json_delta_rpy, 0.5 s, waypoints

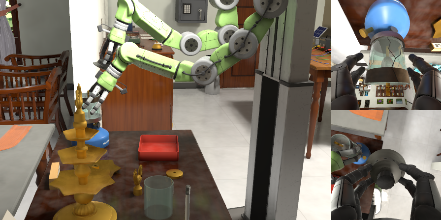R 580 -262 301, 37 -4 -93, 3 -100 6, 57, tips 19 -37 146, 18 36 146, -18 37 146, -18 -37 146. L 679 -87 168, 61 -7 -79, 13 99 1, 102, tips 18 59 147, 18 -59 147, -18 -59 147, -18 59 146. Base. Camera 813 1455 633, -26 -92 -30, -96 27 1

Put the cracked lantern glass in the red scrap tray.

{"right": {"position": {"x": 0.0, "y": 0.2, "z": 0.4}, "rotation": {"roll": -0.2, "pitch": 0.3, "yaw": 0.0}, "grip": 0.33, "thumb": {"thumb_x": -0.4, "thumb_y": 27.7, "thumb_z": -8.2}, "index": {"index_x": 1.0, "index_y": -39.0, "index_z": -13.0}, "middle": {"middle_x": 1.0, "middle_y": -39.0, "middle_z": -13.0}, "ring": {"ring_x": 1.0, "ring_y": 39.0, "ring_z": -13.0}}, "left": {"position": {"x": -1.7, "y": 0.2, "z": 15.0}, "rotation": {"roll": 0.6, "pitch": 12.5, "yaw": -2.9}, "grip": 0.82, "thumb": {"thumb_x": 0.0, "thumb_y": 0.2, "thumb_z": 0.0}, "index": {"index_x": 0.0, "index_y": -0.1, "index_z": -0.1}, "middle": {"middle_x": 0.0, "middle_y": -0.4, "middle_z": 0.7}, "ring": {"ring_x": 0.0, "ring_y": 0.4, "ring_z": 0.7}}, "base": {"forward": 0.1, "left": 0.0, "turn_left": 0.0}}
